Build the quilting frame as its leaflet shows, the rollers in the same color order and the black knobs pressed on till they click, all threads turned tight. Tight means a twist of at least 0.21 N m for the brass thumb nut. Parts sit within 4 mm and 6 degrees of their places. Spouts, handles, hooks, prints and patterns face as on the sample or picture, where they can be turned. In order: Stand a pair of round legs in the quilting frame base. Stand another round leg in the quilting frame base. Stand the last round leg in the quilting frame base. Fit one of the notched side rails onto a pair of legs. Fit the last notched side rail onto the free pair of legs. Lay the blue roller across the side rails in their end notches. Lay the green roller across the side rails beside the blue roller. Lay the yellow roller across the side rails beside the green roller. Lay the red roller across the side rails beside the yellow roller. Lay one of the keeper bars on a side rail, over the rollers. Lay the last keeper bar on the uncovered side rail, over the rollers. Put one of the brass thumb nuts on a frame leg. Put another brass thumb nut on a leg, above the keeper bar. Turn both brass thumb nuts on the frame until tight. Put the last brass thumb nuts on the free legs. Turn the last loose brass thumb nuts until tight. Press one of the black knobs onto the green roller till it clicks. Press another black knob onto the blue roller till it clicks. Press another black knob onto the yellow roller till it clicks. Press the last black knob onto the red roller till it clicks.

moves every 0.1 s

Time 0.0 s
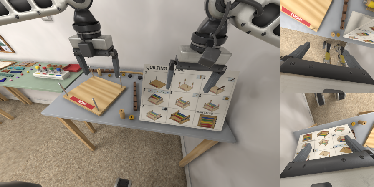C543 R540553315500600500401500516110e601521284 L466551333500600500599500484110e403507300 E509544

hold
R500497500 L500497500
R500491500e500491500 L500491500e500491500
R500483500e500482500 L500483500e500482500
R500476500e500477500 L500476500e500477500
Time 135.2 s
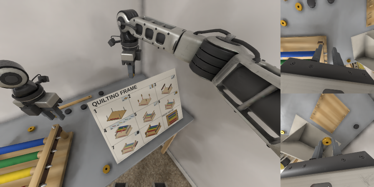C545 R492570356500600500517500598028e545526308 L413591311500600500600500492032e372531251 E500545

L471507551500529500500
L471508550501530500500
L470508550501530500500
L470507551501529501500e514500535
L471507551501529501500
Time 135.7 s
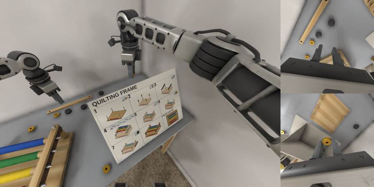C545 R492570356500600500517500598028e545526308 L398596339500600499581500442032e378532268 E500545

L472506549501528500500
L473507545501526500500
L479510536501521501500
L486514526501515501500
L492511515501508501500
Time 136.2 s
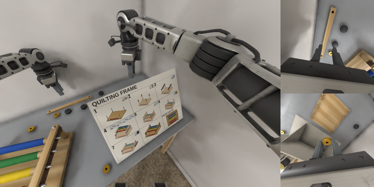C545 R492570356500600500517500598028e545526308 L387601358501600500554499416032e390535286 E500545

hold
hold
hold
L500511500500500500500
L500524500
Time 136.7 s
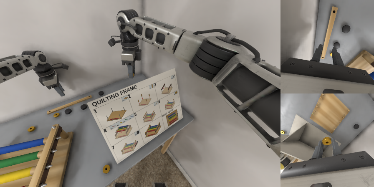C545 R492570356500600500517500598028e545526308 L386605358500600500553500415032e392537287 E500545

L500537500
L500543500
L500543499500501500500
L500537499
L500527500
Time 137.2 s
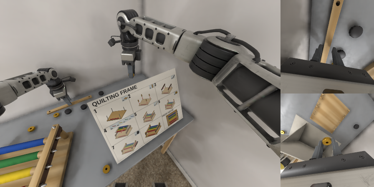C545 R492570356500600500517500598028e545526308 L386626358500600500552499415032e398547290 E500545

L500518500
L500509500
hold
hold
L500500500500500500468
hold
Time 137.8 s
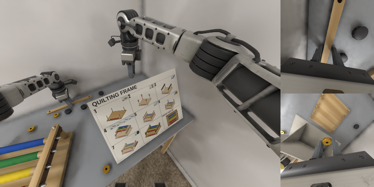C545 R492570356500600500517500598028e545526308 L386629358500600500552500415031e400550291 E500545

hold
hold
L500497500
L500485500e492488497
L498470498500498500500e484479493
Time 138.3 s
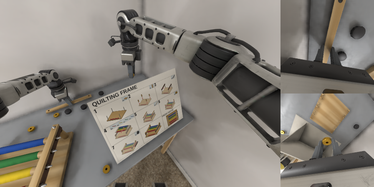C545 R492570356500600500517500598028e545526308 L386625358500600500552500415021e399548291 E500545

L492459489500494500500
L485456478500490500500
L476464467500485500500
L471474459500481500500
L468481455499479499500
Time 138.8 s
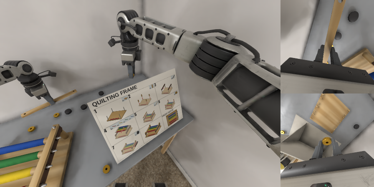C545 R492570356500600500517500598028e545526308 L375606342499600501572501431021e382537274 E500545

L468484453499478499500
L471486452500478500500
L473486450500479500500
L476486449500480499500
L479487447499481499500
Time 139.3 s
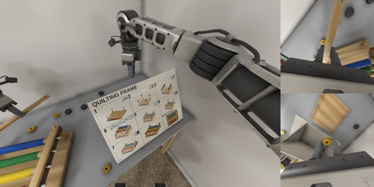C545 R492570356500600500517500598028e545526308 L360599316500600501594500465021e372532248 E500545

L482488446499482500500
L485488445500483500500e499493448
L488488444500483500500e504495447
L490489444500483500500e508496450
L490489444499484500500e512495451
